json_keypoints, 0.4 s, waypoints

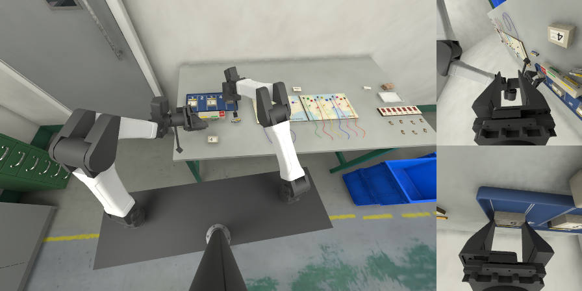R 657 -180 18, 64 -5 -77, 8 100 0, 54. L 392 -1 152, 15 -96 -24, 38 28 -88, 36. Camera 16 -9 706, 44 -6 -89, -14 -99 0
{"right": {"points": [580.5, -173.7, 109.7, 654.4, -216.7, 17.7, 660.1, -142.7, 17.6]}, "left": {"points": [374.1, 113.6, 180.6, 402.7, 6.4, 127.0, 381.4, -9.3, 176.3]}}

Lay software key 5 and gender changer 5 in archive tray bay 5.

{"right": {"points": [582.9, -175.1, 110.1, 655.8, -224.5, 17.2, 662.6, -135.5, 18.1]}, "left": {"points": [372.9, 114.0, 179.9, 401.8, 6.4, 127.2, 380.6, -8.9, 176.6]}}
